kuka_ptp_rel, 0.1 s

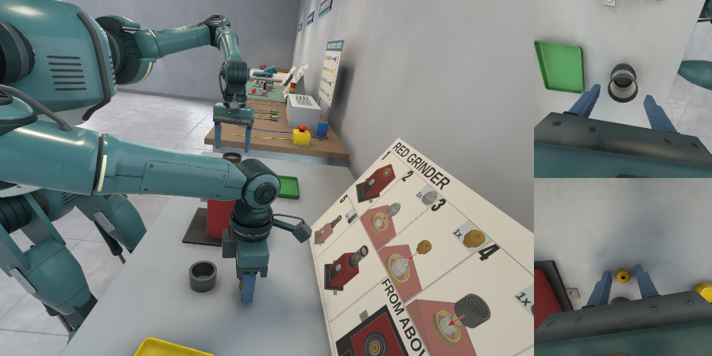R joints 81 31 -99 70 -93 74 -160, 558 -202 14, 1 0 -100, 34 -94 0, 41. L joints 116 46 -124 117 -81 69 157, 402 198 127, 1 0 -100, -100 -6 -1, 77. Torso joints 375. Base. Camera 624 -562 408, -12 89 -43, 98 19 11

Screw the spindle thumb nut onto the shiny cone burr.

R: PTP_REL {A1 -0.03, A2 -0.04, A3 0.00, A4 -0.09, A5 0.04, A6 0.01, A7 -0.04}
R: GRIP(1.5)
